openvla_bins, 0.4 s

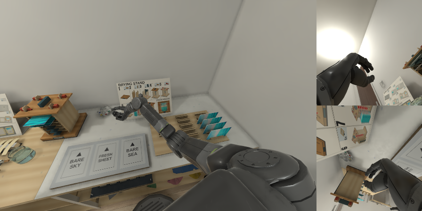R -296 38 705, -99 -10 12, -1 78 62, 12, tips 15 33 124, 23 60 126, 6 60 125, -10 40 66, -22 40 59. L -682 313 351, -63 -52 58, -12 80 59, 13, tips 15 -33 124, 24 -61 126, 6 -61 125, -10 -40 66, -22 -39 60. Base. Head -29 42. Camera 671, 0 -74 -67

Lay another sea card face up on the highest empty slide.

127 128 127 128 128 128 31 128 128 128 128 128 128 128 128 128 128 128 128 128 128 128 127 129 128 128 128 128 34 128 128 128 128 128 128 128 128 128 128 128 128 128 128 128 120 110 122 128 128
